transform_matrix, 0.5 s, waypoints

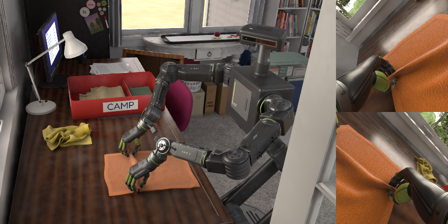R 581 -106 15, 2 0 -100, 100 0 2, 13, tips 16 37 121, 20 63 124, 4 67 124, -13 65 122, -28 67 109. L 596 131 16, 3 -1 -100, -100 9 -3, 18, tips 16 -34 123, 21 -66 125, 4 -68 124, -13 -65 122, -28 -67 110. Base. Camera 849 1267 956, -27 -85 -45, -96 28 5
right matrix: 0.004 1.000 0.020 0.581 1.000 -0.004 0.003 -0.106 0.003 0.020 -1.000 0.015; gripper: 0.013; thumb: 0.016 0.037 0.121; index: 0.020 0.063 0.124; middle: 0.004 0.067 0.124; ring: -0.013 0.065 0.122; little: -0.028 0.067 0.109
left matrix: -0.093 -0.995 0.026 0.596 -0.996 0.093 -0.010 0.131 0.007 -0.026 -1.000 0.016; gripper: 0.018; thumb: 0.016 -0.034 0.123; index: 0.021 -0.066 0.125; middle: 0.004 -0.068 0.124; ring: -0.013 -0.065 0.122; little: -0.028 -0.067 0.110
base: 0.000 0.000 0.000

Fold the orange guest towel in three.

right matrix: 0.004 1.000 0.017 0.581 1.000 -0.004 0.002 -0.106 0.002 0.017 -1.000 0.014; gripper: 0.000; thumb: 0.016 0.044 0.120; index: 0.020 0.057 0.123; middle: 0.004 0.062 0.124; ring: -0.013 0.060 0.122; little: -0.027 0.062 0.109
left matrix: -0.092 -0.996 0.019 0.596 -0.996 0.092 -0.007 0.131 0.005 -0.020 -1.000 0.012; gripper: 0.000; thumb: 0.016 -0.043 0.120; index: 0.021 -0.058 0.123; middle: 0.004 -0.063 0.124; ring: -0.013 -0.061 0.122; little: -0.028 -0.064 0.110
